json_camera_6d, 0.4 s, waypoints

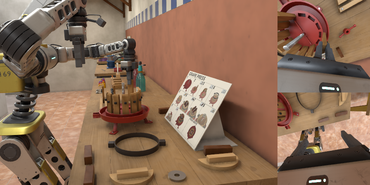R -206 -107 842, 3 98 22, 14 21 -97, 110. L -47 -58 1330, 3 98 22, 51 -20 84, 11. Base. Camera 445, -3 -98 -22
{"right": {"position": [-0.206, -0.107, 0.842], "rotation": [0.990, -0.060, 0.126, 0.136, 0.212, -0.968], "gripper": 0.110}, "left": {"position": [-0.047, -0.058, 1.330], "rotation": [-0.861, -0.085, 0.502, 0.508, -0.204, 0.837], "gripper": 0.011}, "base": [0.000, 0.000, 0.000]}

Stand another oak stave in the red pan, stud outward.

{"right": {"position": [-0.206, -0.107, 0.842], "rotation": [0.990, -0.059, 0.126, 0.136, 0.213, -0.968], "gripper": 0.110}, "left": {"position": [-0.016, -0.043, 1.289], "rotation": [-0.637, -0.145, 0.757, 0.770, -0.164, 0.617], "gripper": 0.000}, "base": [0.000, 0.000, 0.000]}
